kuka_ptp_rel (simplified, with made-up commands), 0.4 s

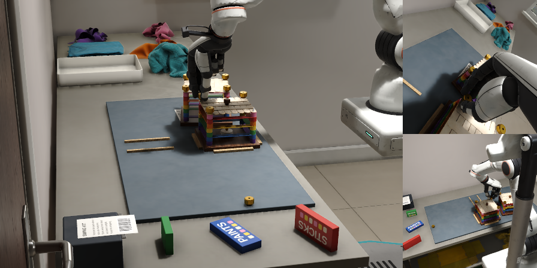R joints -4 19 105 -62 71 89, 619 -87 140, 1 1 -100, 16 -99 -1, 11, tips 20 49 176, 34 80 178, 9 83 178, -15 60 80, -31 59 72. Torso joints 482. Base. Camera 981 1706 711, -18 -92 -36, -98 20 0

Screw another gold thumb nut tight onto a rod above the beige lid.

PTP_REL {A1 2.05, A2 15.13, A3 -23.09, A4 -0.13, A5 36.52, A6 12.07}
GRIP(0.0)
